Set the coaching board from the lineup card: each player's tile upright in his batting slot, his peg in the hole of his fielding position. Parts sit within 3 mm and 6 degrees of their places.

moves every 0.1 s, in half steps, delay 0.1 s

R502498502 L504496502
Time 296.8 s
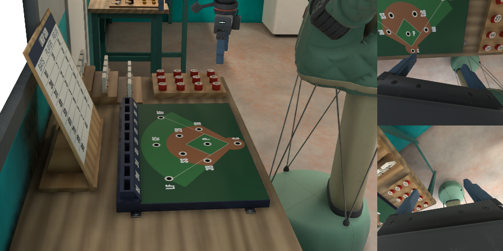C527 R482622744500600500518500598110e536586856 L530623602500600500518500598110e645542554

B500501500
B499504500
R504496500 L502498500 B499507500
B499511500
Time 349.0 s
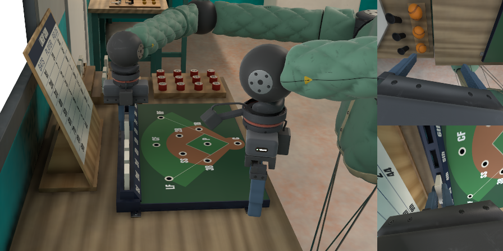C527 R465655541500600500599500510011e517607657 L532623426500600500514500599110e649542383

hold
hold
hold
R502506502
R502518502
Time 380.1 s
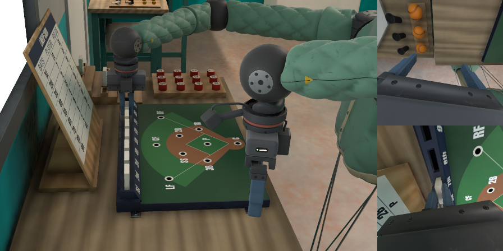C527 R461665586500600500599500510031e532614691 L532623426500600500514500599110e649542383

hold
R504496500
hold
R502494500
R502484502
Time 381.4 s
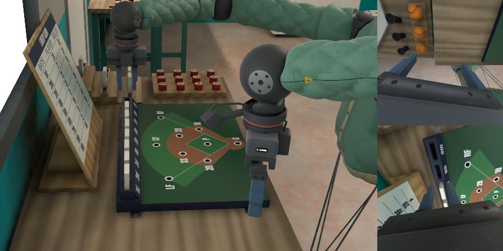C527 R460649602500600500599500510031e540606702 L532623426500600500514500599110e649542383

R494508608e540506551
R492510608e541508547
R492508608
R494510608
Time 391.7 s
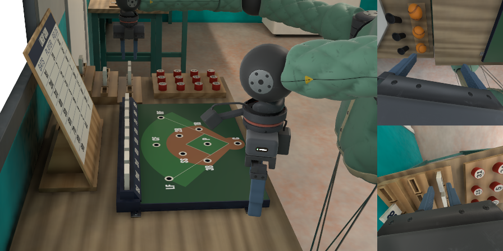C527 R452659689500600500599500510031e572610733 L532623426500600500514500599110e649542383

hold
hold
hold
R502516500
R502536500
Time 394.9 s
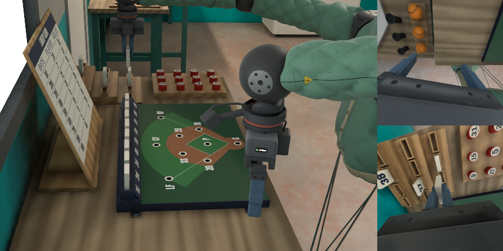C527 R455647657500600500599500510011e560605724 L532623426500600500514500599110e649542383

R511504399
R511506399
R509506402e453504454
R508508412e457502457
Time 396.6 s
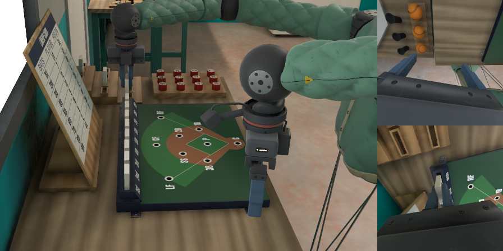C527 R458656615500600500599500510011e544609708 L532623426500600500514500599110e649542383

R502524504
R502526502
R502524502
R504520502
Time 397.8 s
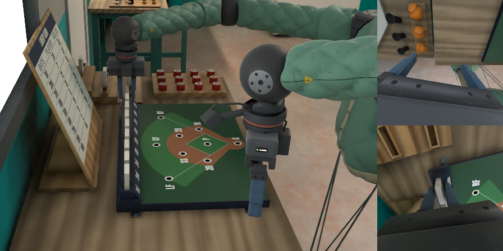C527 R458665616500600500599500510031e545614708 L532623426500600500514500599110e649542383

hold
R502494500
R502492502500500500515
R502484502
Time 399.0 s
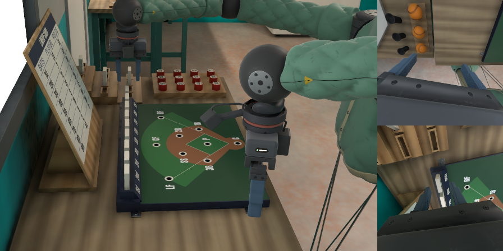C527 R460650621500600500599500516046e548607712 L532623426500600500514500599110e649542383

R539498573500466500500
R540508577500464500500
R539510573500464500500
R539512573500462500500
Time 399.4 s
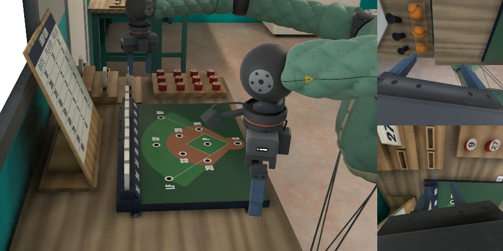C527 R469652637499600500591500542046e560608724 L533623426500600500514500599110e649541383

R539512573500462500500
R541512575500464498500
R540512577500464498500
R539510575500462500500e555502536
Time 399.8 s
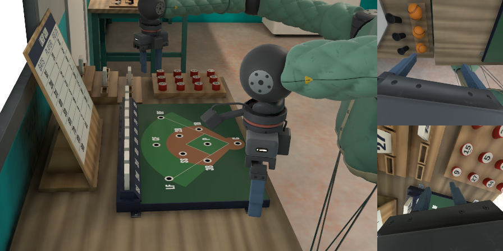C527 R477655653500600500575500566046e574610734 L532623426500600500514500599110e649542383

R539510575500462500500e559500536
R539512573500464500500e560502534
R539512575500464500500
R539510575500462500500
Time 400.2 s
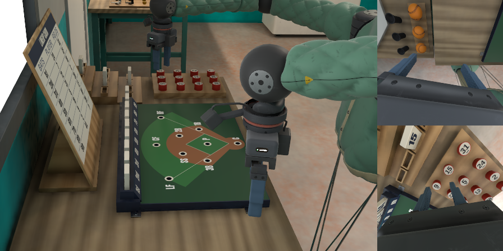C527 R485658669500600500553500585046e589610742 L532624426500600500514500599110e649543383

R539512573500462500500
R537514567500464500500
R534514563500464500500
R526514554500464500500
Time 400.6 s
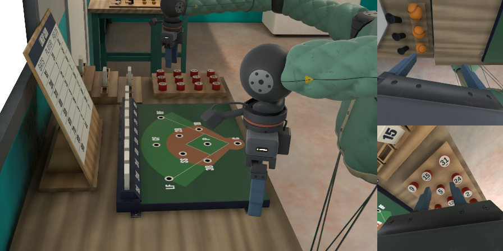C527 R493661684500600499527501596046e602611748 L532623426500600500514500599110e649542383

R523514544500462500500
R518512533502462500500e523500508
R512512523502464500500e510498503
R509512513500472500500e502500500
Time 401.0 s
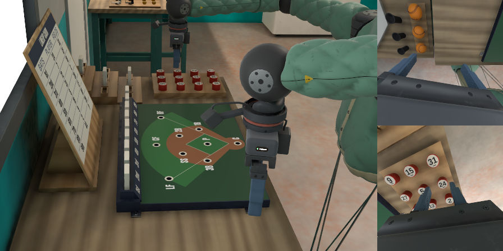C527 R497664692500600500498500600046e609611750 L532623426500600500514500599110e648541382

R506510504500480500500
R502502500500490500500
hold
hold
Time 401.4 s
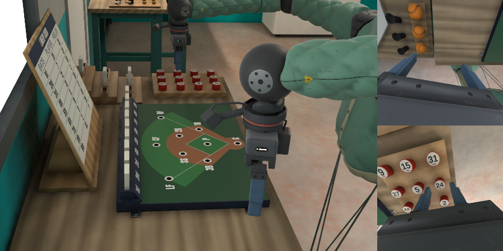C527 R497666693500600500489500599046e610611750 L532623426500600500514500599110e649542382

hold
hold
hold
R502498498
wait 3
R502510500
R502524500
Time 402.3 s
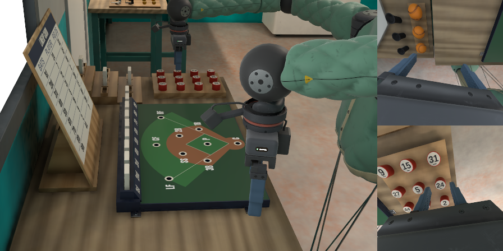C527 R497666692500600500489500599046e609611750 L532623426500600500514500599110e649542383

R502530500
R502528500
R502520500
R502512500
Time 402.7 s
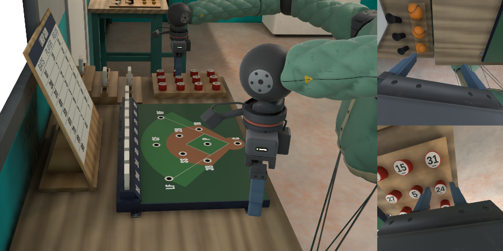C527 R497673692500600500489500599046e609613750 L532623426500600500514500599110e649542382

hold
hold
R502496500500500500460
R502498500500500500460
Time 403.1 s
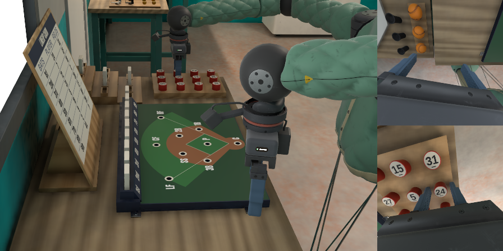C527 R497674692500600500489500599046e609614750 L532623426500600500514500599110e649542383

R502498500500500500460
R502496500500500500461
R502496500
hold
hold
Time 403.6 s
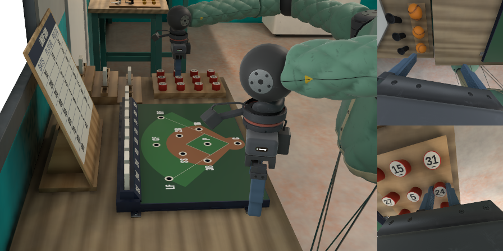C527 R497674692500600500489500599028e609614750 L532623426500600500514500599110e649542382

hold
R502480500
R502462498
R503452490
R504452476
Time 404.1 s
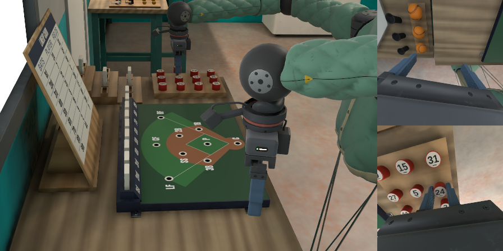C527 R497668691500600500489500599028e609612750 L532623426500600500514500599110e649542383

R504458444
R504470416e453494485
R505480400e445492482
R506488394
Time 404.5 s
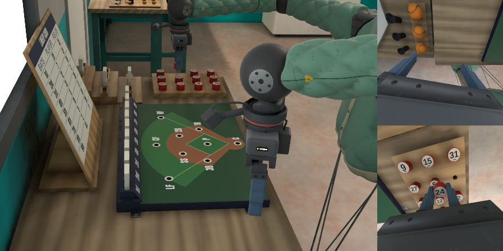C527 R498661675500600500489500599028e601610747 L532623426500600500514500599110e648541382

R508494394
R508492396
R508494396
R506494394e427502463
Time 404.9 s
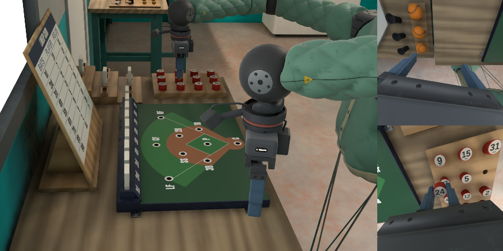C527 R499660651500600500489500599028e587611741 L532623426500600500514500599110e649542383

R506494392e423498458 Le488504495
R508494396e423498454
R508494394 Le488510497
R508490396
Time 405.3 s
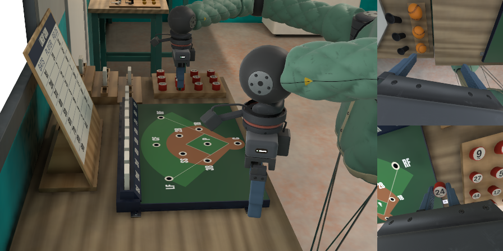C527 R500660627500600500489500599028e570610732 L532624426500600500514500599110e649543383

R508492396
R508498396
R506492394
R508492396
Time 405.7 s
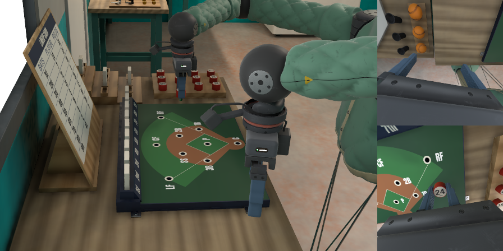C527 R501659604500600500489500599028e554610718 L532623426500600500514500599110e649542383

R508494394
R508494396
R507494398
R508494396
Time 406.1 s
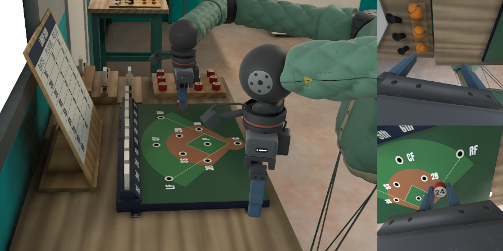C527 R502658580500600500489500599028e538611701 L532623426500600500514500599110e649542383

R508494396
R507494400e446494412
R507498410e454494416
R506500424e463506425
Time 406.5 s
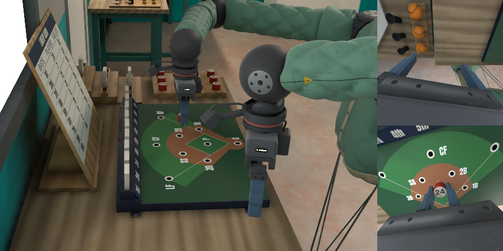C527 R503658558500600500489500599028e527610682 L532624426500600500514500599110e649543383

R505502436
R504508452
R504512476
R503510490
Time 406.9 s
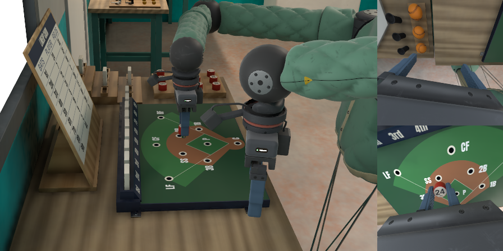C527 R503660547500600500489500599028e522611672 L532623426500600500514500599110e649542383

R502508500
R502508502
hold
hold
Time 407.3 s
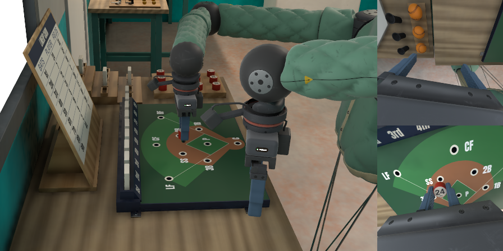C527 R503662547500600500489500599028e522613671 L532623426500600500514500599110e649542383

hold
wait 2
R504498504
hold
hold
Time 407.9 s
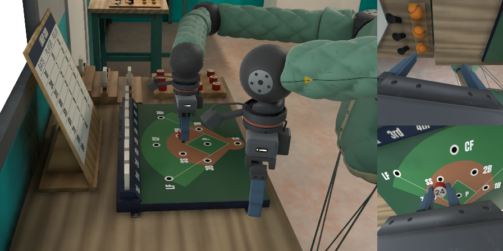C527 R503662547500600500489500599028e522613672 L532623426500600500514500599110e649542383

hold
R502510500
R502524500
R502532500
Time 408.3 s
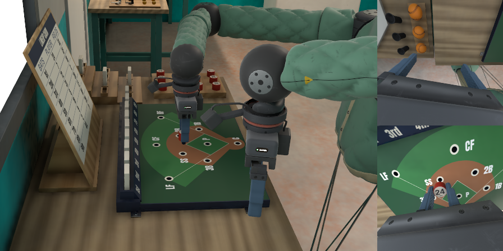C527 R503665547500600500489500599028e522614672 L532623426500600500514500599110e649542383

R502534502
R502530502
R502526502
R502520502
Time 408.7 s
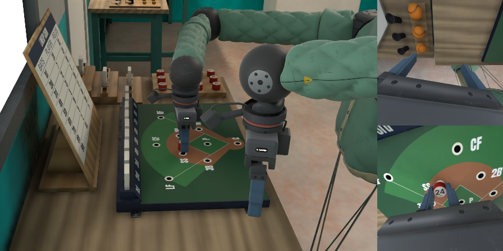C527 R503672547500600500489500599028e523618672 L532623426500600500514500599110e649542383

R504514500500502500500
R504506500
hold
hold
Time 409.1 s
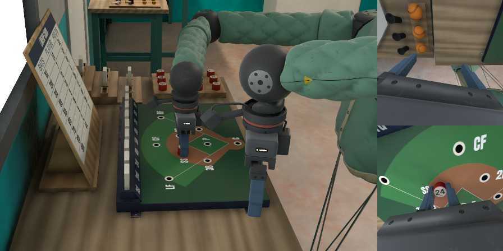C527 R503674547500600500490500600028e523620672 L532623426500600500514500599110e649542383

R504496502500500500518
hold
hold
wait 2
R500494500
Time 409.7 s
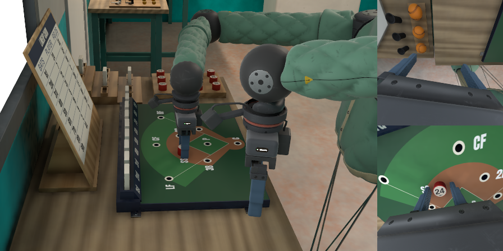C527 R503674547500600500490500600046e523620672 L532623426500600500514500599110e649542383

R502490500
R502478502
R504464506
R507456521
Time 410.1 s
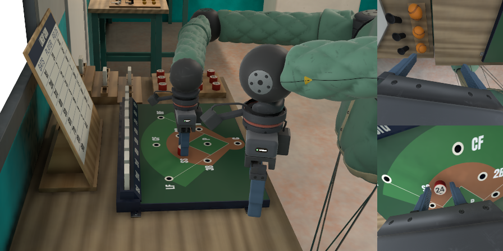C527 R503670547500600500490500600046e523617672 L532623426500600500514500599110e649542383

R509458543
R513468573
R519478598
R520488608
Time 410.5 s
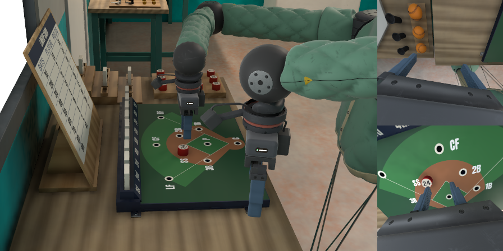C527 R506664562500600500490500600046e529614686 L532623426500600500514500599110e649542383

R520494608
R520496608
R520496608e566498587
R520496608e570494585
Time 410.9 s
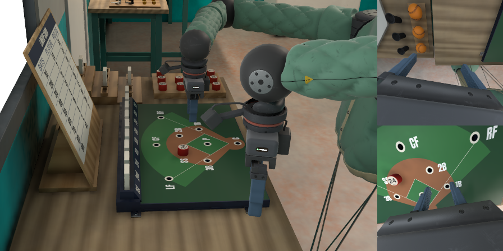C527 R510663585500600500490500600046e544614707 L532623426500600500514500599110e649542383

R520498608e576496584
R520498608e580500580
R518496610e585496576
R520498606e583500566
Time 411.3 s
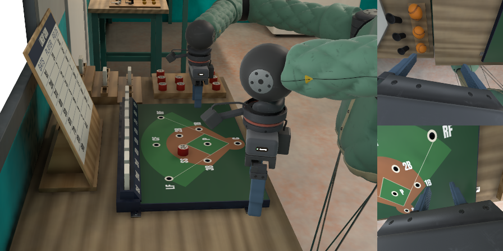C527 R514663609500600500490500600046e562612726 L533623426500600500514500599110e649542382

R520496606e589494567
R520498608500498500500
R518496606
R518496608
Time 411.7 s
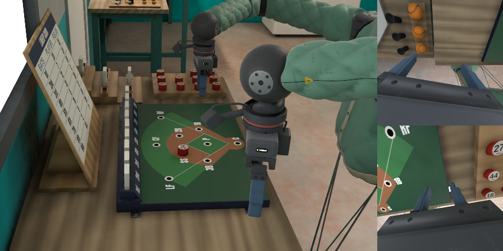C527 R518662633500600499489501599046e585611740 L532623426500600500514500599110e649543383

R520498606
R520498606e595492539
R520496610e598490535
R518496608e588492527
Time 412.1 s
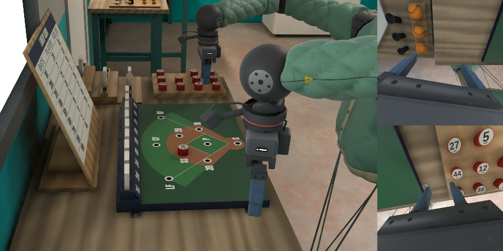C527 R522662656500600499489501599046e607610750 L532623426500600500514500599110e648541382

R520500608e590494525
R518498604
R518498606
R519502596
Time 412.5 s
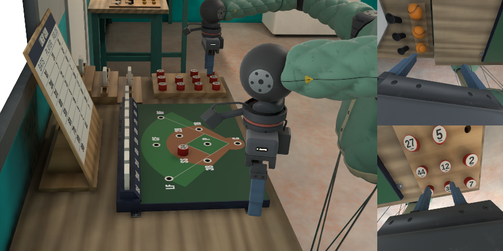C527 R526662680500600499489501599046e628609754 L532623426500600500514500599110e648542382

R516502579
R511506565
R509510547
R506512527
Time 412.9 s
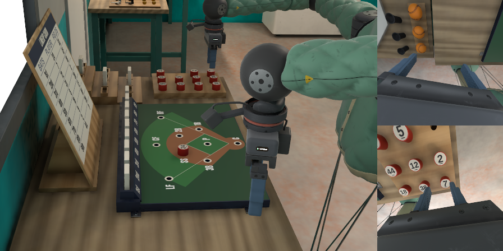C527 R529664694500600499489501599046e639609756 L532623426500600500514500599110e648542382

R503510512
R502506502
R502500500
hold
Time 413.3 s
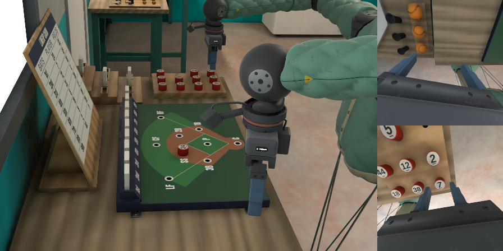C527 R529666696500600500489500599046e641609756 L532623426500600500514500599110e648542382

hold
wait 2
R500498498
R500498496
hold
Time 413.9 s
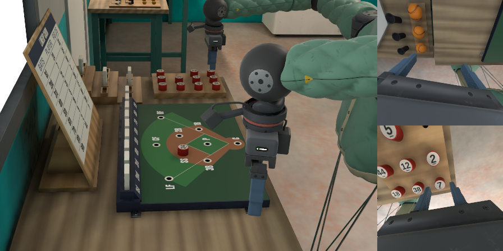C527 R529666696500600500489500599046e640609756 L532623426500600500514500599110e648542382

hold
hold
R502510500
R502524500
R502530500
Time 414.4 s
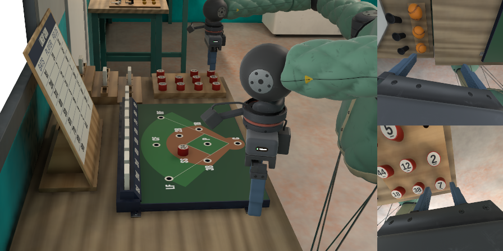C527 R529668696500600500489500599046e640610756 L532623426500600500514500599110e648542382

R502528500
R502520500
R502510500
R502502500
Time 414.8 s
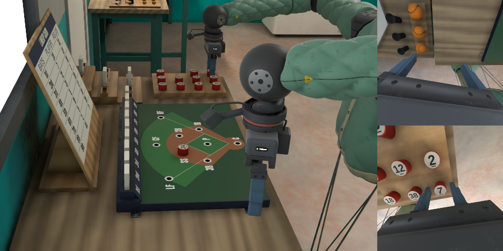C527 R529674696500600500489500599046e640610756 L532623426500600500514500599110e648542382

hold
R502498500500500500460
R502498498500500500460
R502498498500500500460
R502498500500500500463
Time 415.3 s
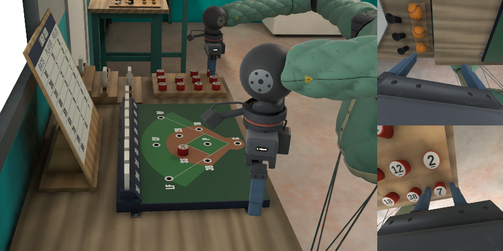C527 R529674696500600500489500599029e640611756 L532623426500600500514500599110e648542382

hold
hold
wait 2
R502480500
R500462498
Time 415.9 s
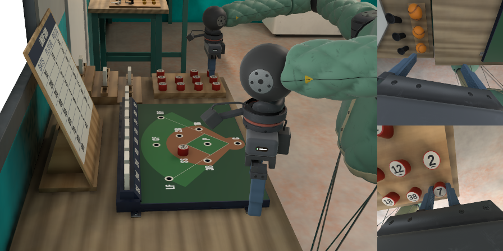C527 R529674696500600500489500599028e640610756 L532623426500600500514500599110e648542382

R497452490
R494450475e472490498
R486458447e448490496
R476470422
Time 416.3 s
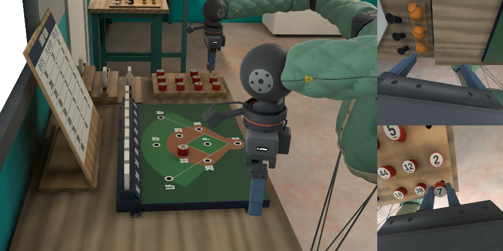C527 R528664692500600500489500599028e635608755 L533623426500600500514500599110e648542382

R471482406
R469488401
R471492400
R473492402e396502470
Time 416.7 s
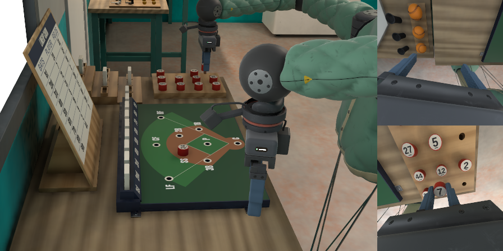C527 R521661671500600500489500599028e615610752 L532623426500600500514500599110e648542382

R471494398e390500464
R469494399
R469494399
R469494399
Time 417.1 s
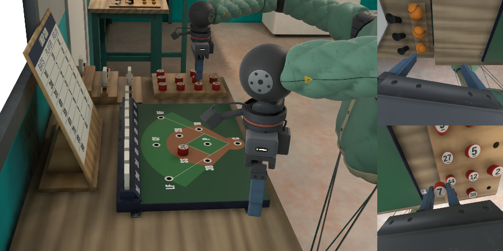C527 R514660649500600500489500599028e592610744 L532623426500600500514500599110e649542382

R469494399e396504444
R471494402e400498443 Le488500495
R471494402e404500439
R471496400e403506429
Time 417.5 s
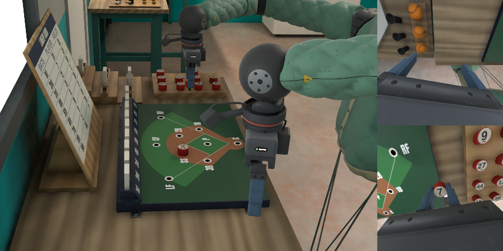C527 R506659626500600500489500599028e570610731 L532624426500600500514500599110e649542382

R469490399e409502429
R471492404e413502423
R471496402e416504420
R469492401e420498416
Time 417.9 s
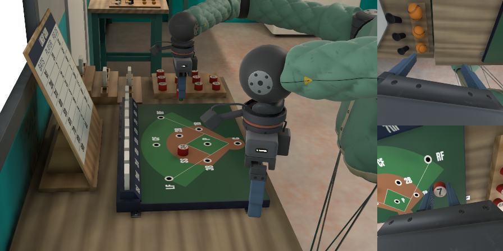C527 R499658604500600500489500599028e551610715 L532624426500600500514500599110e649542382

R471494402
R471494404
R469494401
R471496406500502500500
